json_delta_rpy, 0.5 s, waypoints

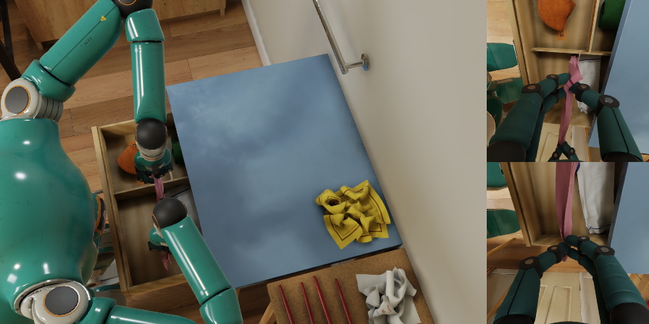R 301 -85 841, -9 -1 -100, 100 1 -9, 0, tips 0 -7 146, 12 5 147, -12 5 147. L 304 111 844, -8 0 -100, 100 0 -8, 0, tips 0 9 146, 12 -4 148, -12 -3 147. Base. Camera 324 -467 2180, 15 38 -91, 96 -26 5

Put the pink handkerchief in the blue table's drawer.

{"right": {"position": {"x": 4.2, "y": -0.8, "z": -16.2}, "rotation": {"roll": 0.3, "pitch": 1.6, "yaw": 0.0}, "thumb": {"thumb_x": 0.0, "thumb_y": 10.4, "thumb_z": -4.8}, "index": {"index_x": 0.0, "index_y": -8.9, "index_z": -4.1}, "middle": {"middle_x": 0.0, "middle_y": -6.9, "middle_z": -3.4}}, "left": {"position": {"x": -15.5, "y": -1.0, "z": -21.4}, "rotation": {"roll": -0.1, "pitch": 3.0, "yaw": 0.1}, "thumb": {"thumb_x": 0.0, "thumb_y": -9.9, "thumb_z": -4.2}, "index": {"index_x": 0.0, "index_y": 8.9, "index_z": -3.7}, "middle": {"middle_x": 0.0, "middle_y": 7.0, "middle_z": -3.1}}}
